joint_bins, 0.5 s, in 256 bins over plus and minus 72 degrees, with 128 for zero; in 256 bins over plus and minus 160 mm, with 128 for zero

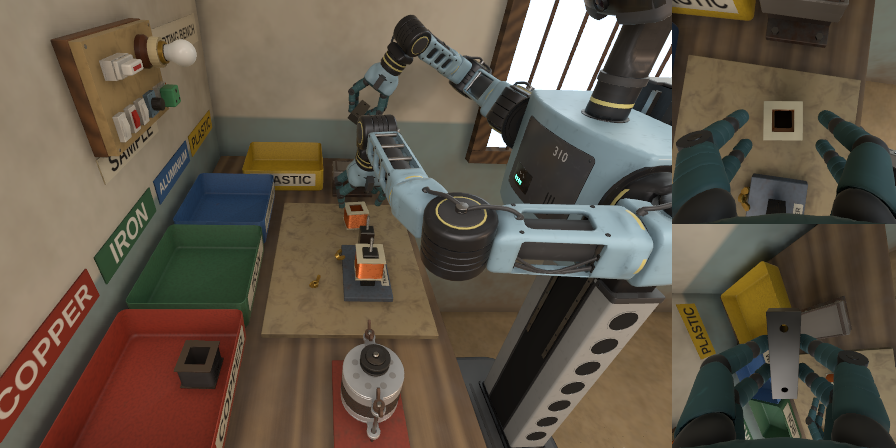R joints 112 94 -83 131 81 -99 -126, 406 -405 249, 45 -23 -86, -81 31 -50, 23, tips 18 -19 130, 19 20 131, -19 20 131, -19 -19 131. L joints 82 -4 -83 80 -98 72 -92, 420 -198 102, 4 -41 -91, -99 -11 0, 71, tips 19 43 131, 19 -45 131, -19 -45 131, -19 45 131. Torso joints 670. Base. Camera 535 562 564, -7 -81 -58, -100 5 4

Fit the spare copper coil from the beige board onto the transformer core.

128 128 128 128 128 128 128 19 128 128 128 128 128 128 128 128 128 128 128 128 122 123 122 120 124 120 125 122 128 121 128 128 134 128 128 134 128 128 122 128 128 128 128 128
